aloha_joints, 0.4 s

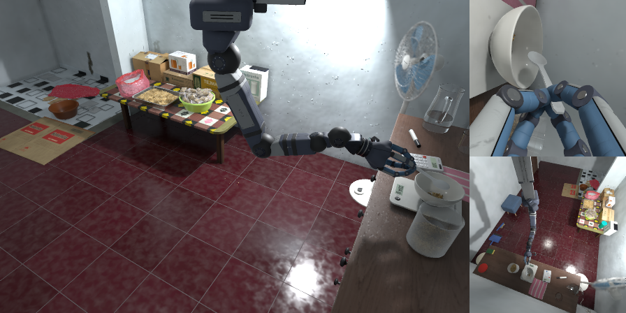R joints 15 20 97 0 -42 42, 621 -171 550, 93 -25 -27, 2 -69 72, 0, tips 0 -3 143, 7 0 145, -4 6 145, -9 -1 145. Torso joints 307. Base. Camera 62 -1000 1172, -2 81 -59, 100 3 2
[0.270, 0.350, 1.688, -0.005, -0.735, 0.727, 0.00, 0.000, -0.003, 0.143, 0.007, 0.000, 0.145, -0.004, 0.006, 0.145, -0.009, -0.001, 0.145, 0.307, 0.000, 0.000, 0.000]

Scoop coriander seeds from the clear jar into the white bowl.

[0.333, 0.436, 1.844, 0.009, -1.075, 1.266, 0.00, 0.000, 0.022, 0.122, -0.026, 0.007, 0.119, -0.001, -0.037, 0.097, 0.031, 0.000, 0.108, 0.307, 0.000, 0.000, 0.000]
